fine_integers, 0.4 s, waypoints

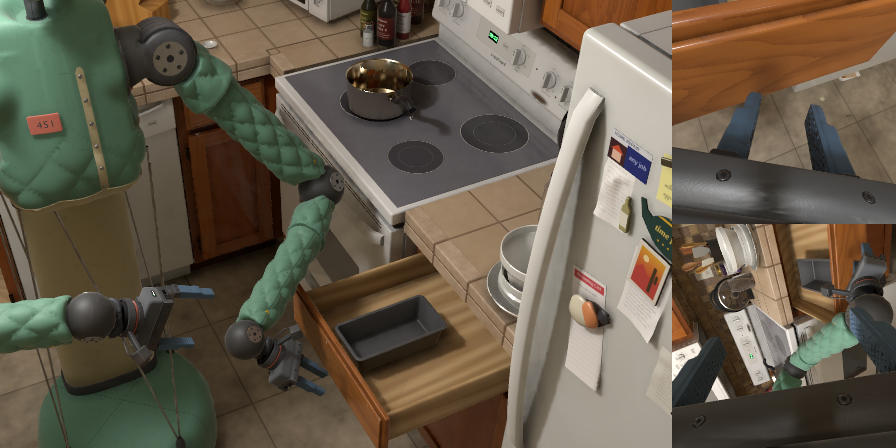R 657 96 1136, -1 90 -43, 0 -43 -90, 110. L 627 365 780, 39 68 -62, 85 -53 -5, 40. Camera 1838 -196 2368, -69 34 -64, 44 90 0
65680,9587,113636,-20171,-75,41,10964,62677,36503,77962,-21741,-11732,-10201,4017

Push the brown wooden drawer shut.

65684,9545,113658,-20175,-77,43,10964,63068,36945,76000,-21570,-11135,-10394,4017
